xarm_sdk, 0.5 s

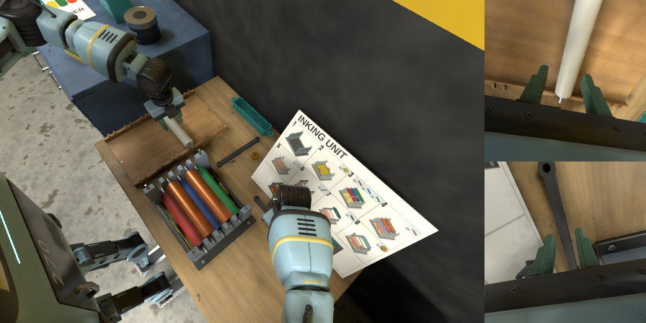R 538 -240 35, 0 0 -100, -100 4 0, 29. L 471 234 87, 0 0 -100, 100 0 0, 48. Base. Camera 336 -270 744, 31 32 -89, 77 -64 4
right.set_servo_cartesian([538.0, -240.2, 35.1, 179.9, 0.1, -92.3])
right.set_gripper_position(223)
left.set_servo_cartesian([471.1, 233.8, 86.5, -180.0, 0.1, 90.2])
left.set_gripper_position(375)
base.move(0.0, 0.0, 0.0)

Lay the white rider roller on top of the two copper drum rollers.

right.set_servo_cartesian([538.3, -239.9, 35.0, 179.9, 0.1, -92.3])
left.set_servo_cartesian([484.0, 263.7, 68.5, -180.2, 0.0, 90.2])
